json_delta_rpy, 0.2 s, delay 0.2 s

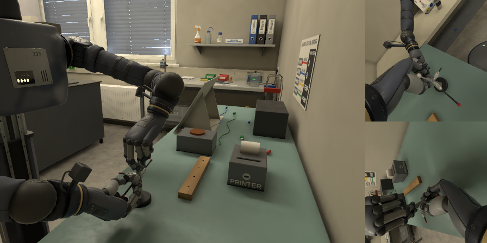R 531 -44 929, -15 99 0, 70 11 -71, 4, tips 14 36 124, 24 54 125, 6 56 124, -10 43 56, -22 42 51. L 526 -8 962, 0 2 -100, 23 97 2, 1, tips 15 -38 124, 24 -58 126, 6 -50 123, -10 -40 58, -21 -41 52. Camera 853 -439 1244, -41 86 -29, 90 44 2

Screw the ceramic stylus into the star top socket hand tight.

{"right": {"grip": 0.00}, "left": {"position": {"x": -0.6, "y": 0.2, "z": -0.4}, "rotation": {"roll": -0.1, "pitch": -0.4, "yaw": 17.6}, "grip": 0.08, "thumb": {"thumb_x": 0.2, "thumb_y": 2.3, "thumb_z": 0.1}, "index": {"index_x": -0.2, "index_y": -1.9, "index_z": 0.2}, "middle": {"middle_x": 0.0, "middle_y": -2.4, "middle_z": 0.3}}}
